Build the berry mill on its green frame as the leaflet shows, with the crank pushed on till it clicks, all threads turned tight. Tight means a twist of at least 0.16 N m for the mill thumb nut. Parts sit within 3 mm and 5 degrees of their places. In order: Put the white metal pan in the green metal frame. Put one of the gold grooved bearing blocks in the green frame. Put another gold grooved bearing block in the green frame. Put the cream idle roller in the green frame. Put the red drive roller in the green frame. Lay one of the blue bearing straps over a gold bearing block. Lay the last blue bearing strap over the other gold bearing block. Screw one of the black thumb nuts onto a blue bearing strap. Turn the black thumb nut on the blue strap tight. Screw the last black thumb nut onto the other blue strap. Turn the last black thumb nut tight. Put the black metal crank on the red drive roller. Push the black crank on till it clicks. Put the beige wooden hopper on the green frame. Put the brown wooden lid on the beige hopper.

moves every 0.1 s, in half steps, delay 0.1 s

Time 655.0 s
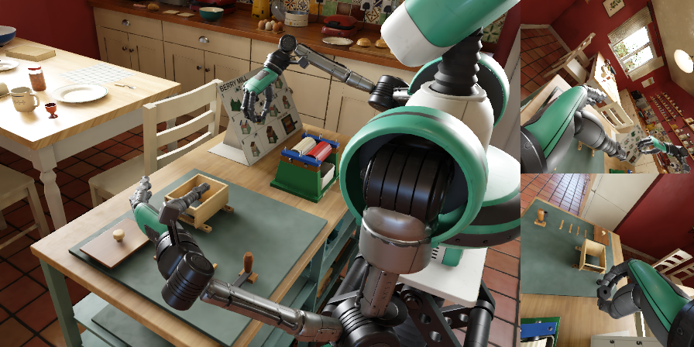C532 R505623531501600496418499442022t515529624i524567626m506566625r490542556l478542551e599601531 L465605407523491597596488476096t515512623i521394624m504394625r487393622l472396602e553648364

Re503488497 L500498500e506484503
hold
hold
hold
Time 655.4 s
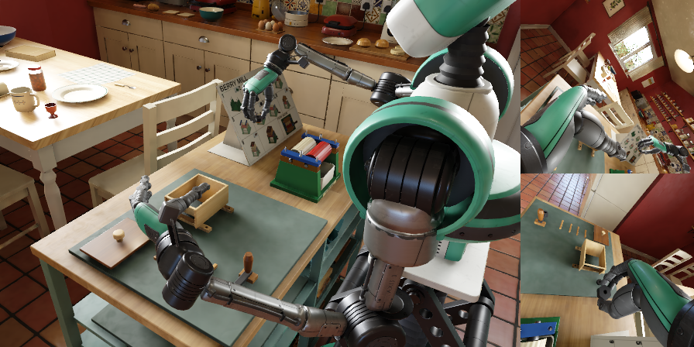C532 R505623531501600496418499442022t515529624i524567626m506566625r490542556l478542551e599599530 L465605407523492597596488476096t515512623i521394624m504394625r487393622l472396602e555644365

hold
R507498504501496501500
R514500508500490500500
R527506518500480500500
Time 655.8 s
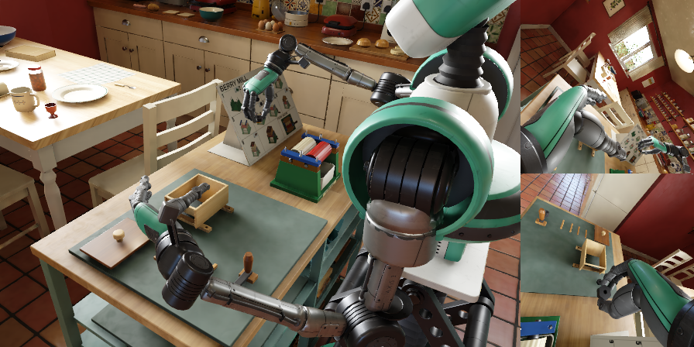C532 R506623532501600496419499441022t515529624i524567626m506566625r490542556l478542551e600599531 L465605407523492597596488476096t515512623i521394624m504394625r487393622l472396602e555644365

R537510525500472500500
R547514529500468500500
R551514525499464499500
R551514519499462499500
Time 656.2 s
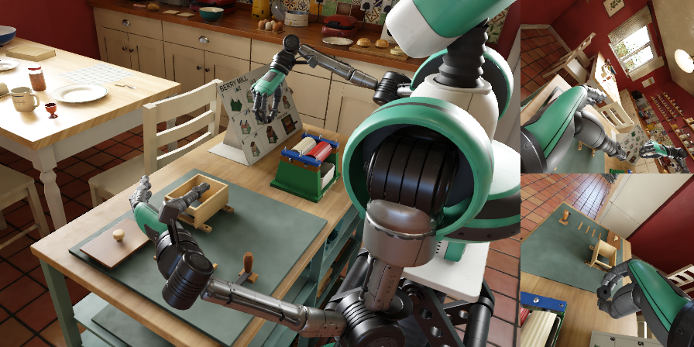C532 R514626537502600497433499426022t515529624i524567626m506566625r490542556l478542551e601598531 L465605407523492597596488476096t515512623i521394624m504394625r487393622l472396602e554644365

R550514512497462500500
R548514502499462501500
R549514492500460500500
R548516482500460497500
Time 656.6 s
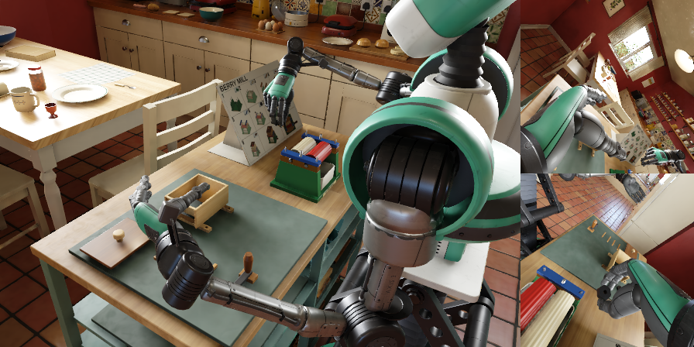C532 R524629539502600496456498410022t515529624i524567626m506566625r490542556l478542551e604598531 L465605407523492597596488476096t515512623i521394624m504394625r487393622l472396602e554644365

R546516473499462499500
R542516466499462499500
R541514461499464499500e524494504
R534512466499470499500e524486507
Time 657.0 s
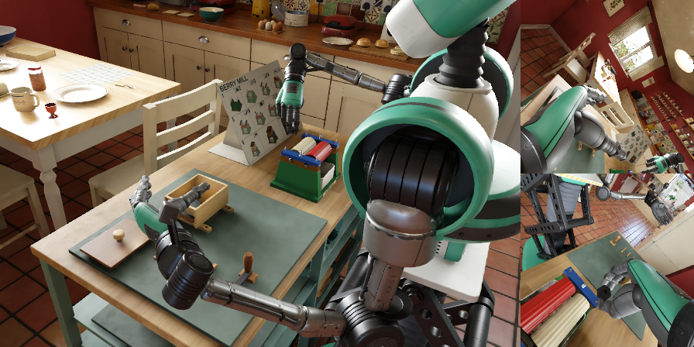C532 R534633533504600497483497402022t515529624i524567626m506566625r490542556l478542551e608599531 L465605407523492597596488476096t515512623i521394624m504394625r487393622l472396602e554644365

R527510473500478500500e520490505
R515516481500486500500e511500500
R508524491499492499500
R503530497
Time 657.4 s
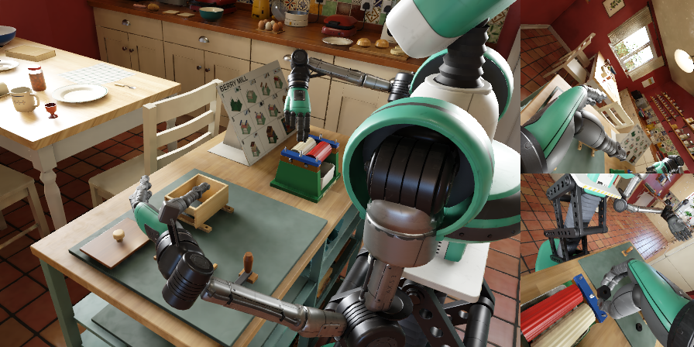C532 R539636528504600497497498400022t515529624i524567626m506566625r490542556l478542551e612598532 L465605407523492597596488476096t515512623i521394624m504394625r487393622l472396602e554644365

R501528499
R500518500
R500506500
hold
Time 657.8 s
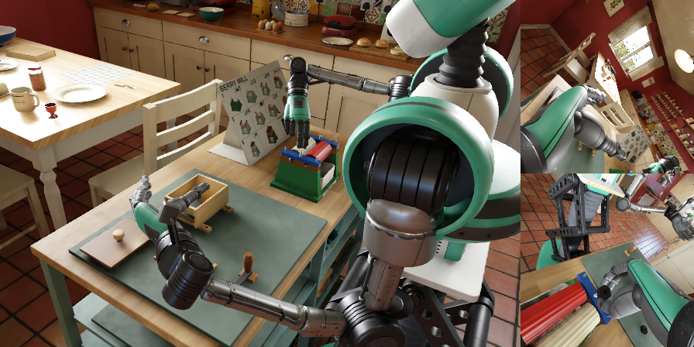C532 R539641527505600497498497400022t515529624i524567626m506566625r490542556l478542551e612599532 L465605407523492597596488476096t515512623i521394624m504394625r487393622l472396602e555644365

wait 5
R500500500500500503500
R501502499
R501506499
R501508499501500501500
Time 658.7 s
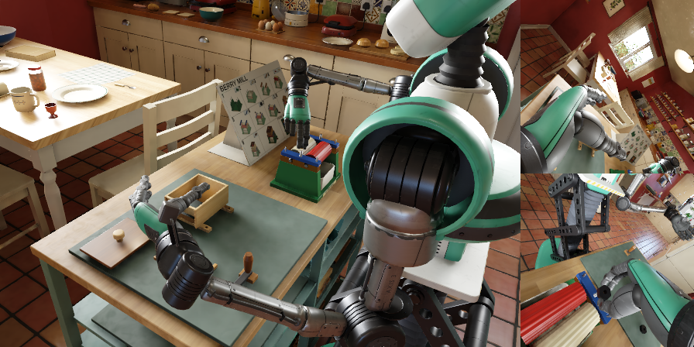C532 R539641527504600497498497400022t515529624i524567626m506566625r490542556l478542551e613599532 L465605407523492597596488476096t515512623i521394624m504394625r487393622l472396602e555644365

hold
hold
hold
R499500499497500497500
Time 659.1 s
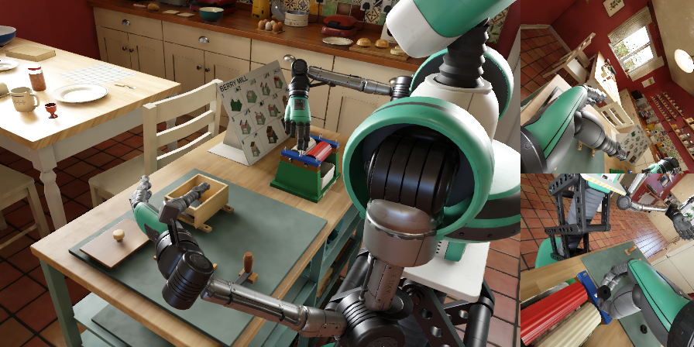C532 R539642527503600497498497400022t515529624i524567626m506566625r490542556l478542551e613600531 L465605407523492597596488476096t515512623i521394624m504394625r487393622l472396602e555644365

R499500496497500494500
R499500496497500494500
R500500497497500494500
hold
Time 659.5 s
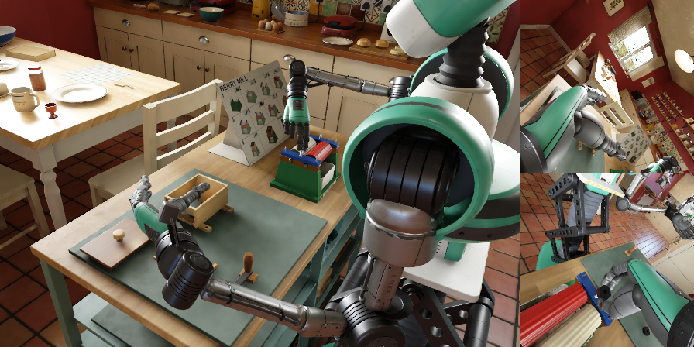C532 R539642527506600495498496400022t515529624i524567626m506566625r490542556l478542551e612600531 L465605407523492597596488476096t515512623i521394624m504394625r487393622l472396602e555644365

hold
hold
R500502500501500499500
R501506501
R501510501
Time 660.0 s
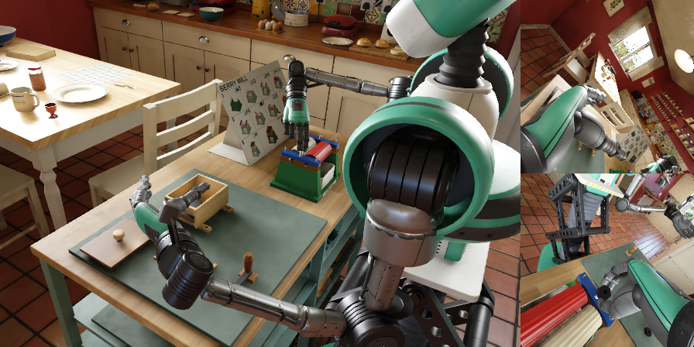C532 R539643527508600495498495400022t515529624i524567626m506566625r490542556l478542551e611600531 L465605407523492597596488476096t515512623i521394624m504394625r487393622l472396602e555644365

R501514501
R500518500
R500520500
R500514500500504500500
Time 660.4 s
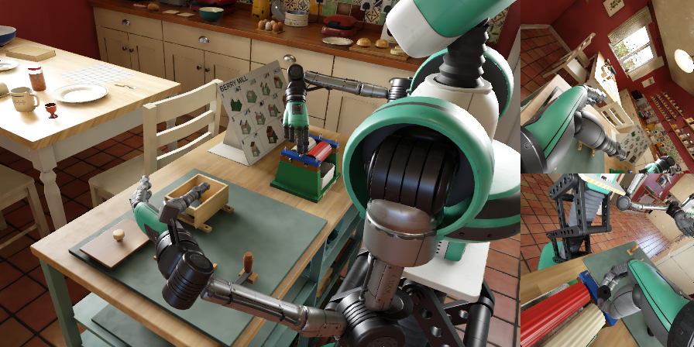C532 R539646527508600495498495400022t515529624i524567626m506566625r490542556l478542551e611601531 L465605407523492597596488476096t515512623i521394624m504394625r487393622l472396602e555644365

R500506500500512500500
R500502500500522500500t500516496r499501499
R500502500500530500500
R500502500500534500500
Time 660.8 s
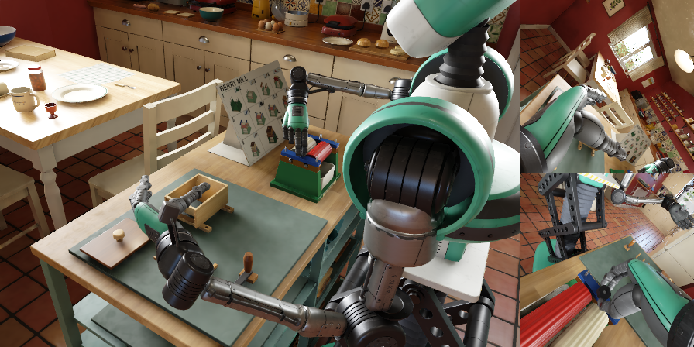C532 R539647527507600494484496401022t515529625i524566626m506566625r490543556l478542551e614601531 L465605407523492597596488476096t515512623i521394624m504394625r487393622l472396602e555644365

R501504501500538500500
R501504501499540501500
R499504501499540501500t502517495
R499504501500540500500
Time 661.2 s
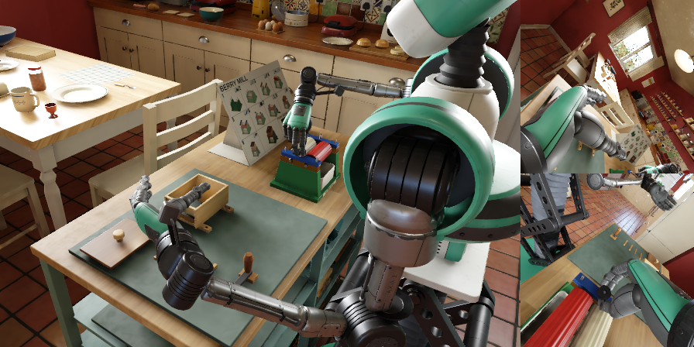C532 R540647527506600493461495408022t514529625i524566626m506566625r489543556l478542551e621600531 L465605407523492597596488476096t515512623i521394624m504394625r487393622l472396602e555644365

R499504501500540500500
R501504501500540503500
R501504501500538503500e544470501
R499504501500538500500
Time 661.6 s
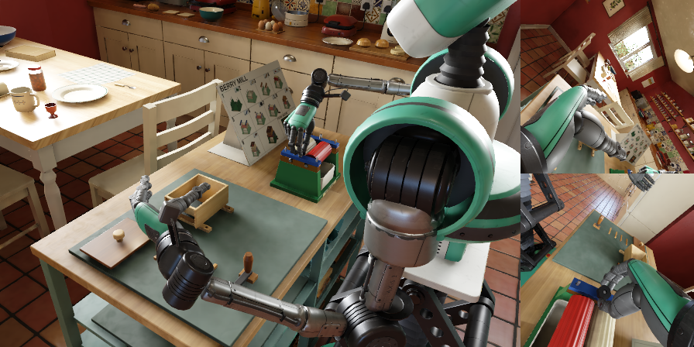C532 R540647527503600492437495422022t515529624i524566626m506566625r489543556l478542551e629597531 L465605407523492597596488476096t515512623i521394624m504394625r487393622l472396602e555644365

R499504501500540500500
R499504501499538501500
R499502501499532501500
R499502501500524500500
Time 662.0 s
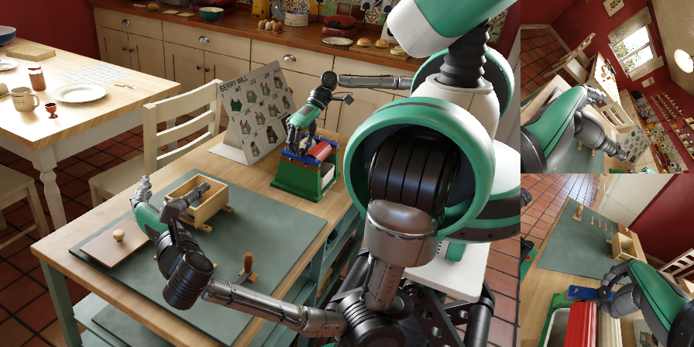C532 R540647527501600491419495441022t515529625i524566626m506565625r489543556l478542551e637590531 L465605407523492597596488476096t515512623i521394624m504394625r487393622l472396602e555644365

R499504501500516500500
hold
hold
Rt502513497i499492498m499495499
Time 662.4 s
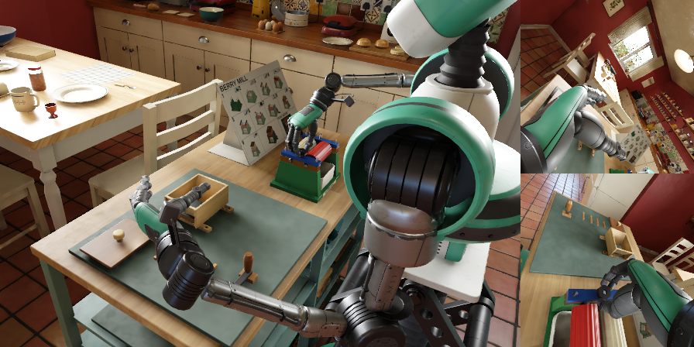C532 R540647527500600491414495449022t515529625i524566626m506565625r489543556l478542551e640587531 L465605407523492597596488476096t515512623i521394624m504394625r487393622l472396602e555644365

R499502501501502501500t501504499i500497499m500498499
R497502500501502504500t500499500i500501500m500501500
R499502499503500506500i499502500
R497500497504500507500t500499500i499502500m500502500
R497496494504500507500t500499500i500503500m500503500
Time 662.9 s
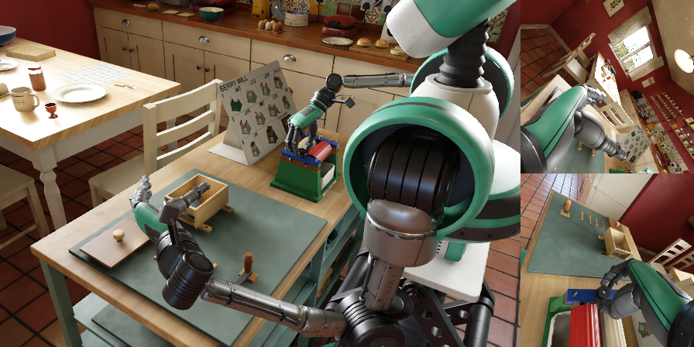C532 R539647527498600492414494449025t515526625i525567626m506566625r489543556l478542551e640586531 L465605407523492597596488476096t515512623i521394624m504394625r487393622l472396602e555644365

R500496489504500507500t500495500i500505500m500506500r500499501l500499501
R500496483504500507500t500494499i500505500m500506500r500499502l500499504
R497498475t500495499r500498506l500499503
R491498472t501497499r500499504l501499505
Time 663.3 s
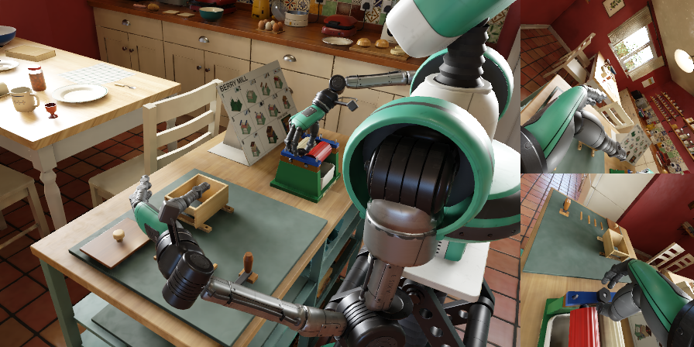C532 R539647525493600495414491449036t514520625i524572626m506571625r490542557l478541552e642582530 L465605407523492597596488476096t515512623i521394624m504394625r487393622l472396602e554644365

R483500475r501497504l501499504
R474500478499500501500t501503500r501498503l501499504
R469500483t500506500r500499503
R466500492t498510500r500500502
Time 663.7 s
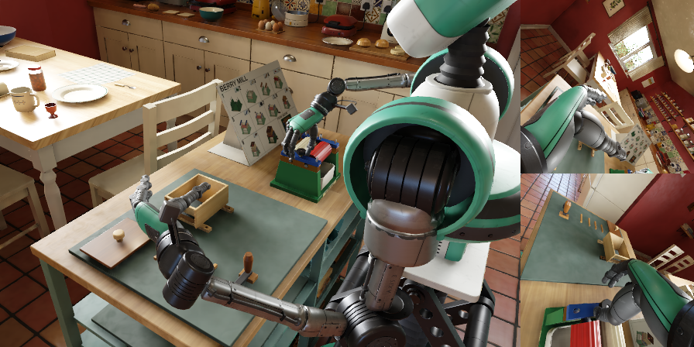C532 R536647520492600495414491449047t517512624i524574626m506573625r490539563l478539558e641585530 L465605407523492597596488476096t515512623i521394624m504394625r487393622l472396602e555644365

R466500506t495511499l500500501
R471500519t493509499r500501501
R479500530t491506499r500501501
R492502534r500501501
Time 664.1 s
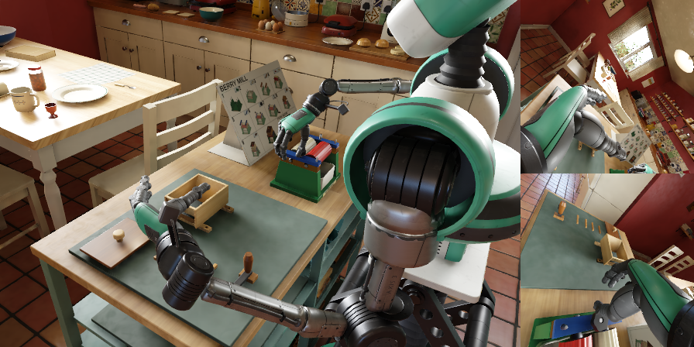C532 R530647519492600495414490449035t519524624i524574626m506573625r490539565l478539559e636592530 L465605407523492597596488476096t515512623i521394624m504394625r487393622l472396602e555644365

R506500531500500500500t496498500
R516498527t501496501
R524498515t502496501
R528500505t503496501
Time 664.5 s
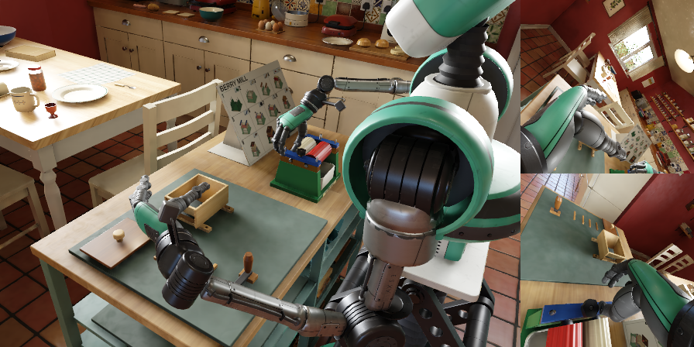C532 R530647526492600495414490449034t512524624i524574626m506573625r490540566l478539560e636593530 L465605407523492597596488476096t515512623i521394624m504394625r487393622l472396602e554644365

R530500495
R527500484t505496501
R519500471
R511500463t509500500
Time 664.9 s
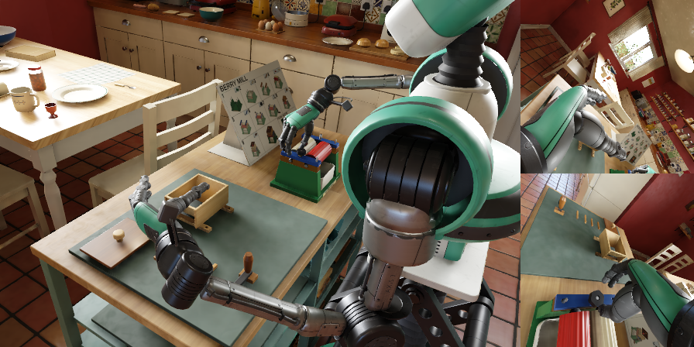C532 R535647526491600496414490449039t509519624i524574626m506573625r490540566l478539560e640587530 L465605407523492597596488476096t515512623i521394624m504394625r487393622l472396602e554644365

R497502463t510504500
R484500468t510508500
R471500478t505511499
R466500489t501512499
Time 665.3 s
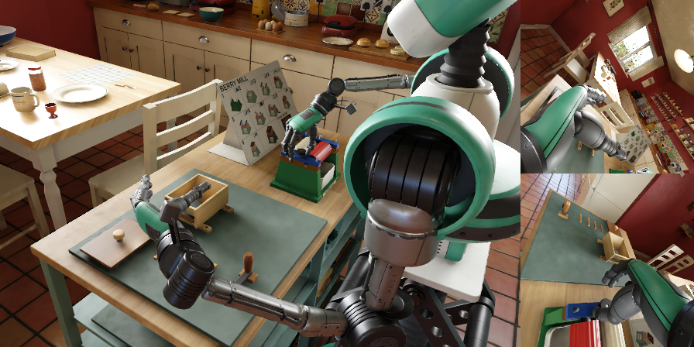C532 R536647520492600495414491449046t519512625i524574626m506573625r490540566l478539560e641586530 L465605407523492597596488476096t515512623i521394624m504394625r487393622l472396602e555644365

R468500505t497509499
R475500514t495504500
R485500524t493500500
R495500528t493497500
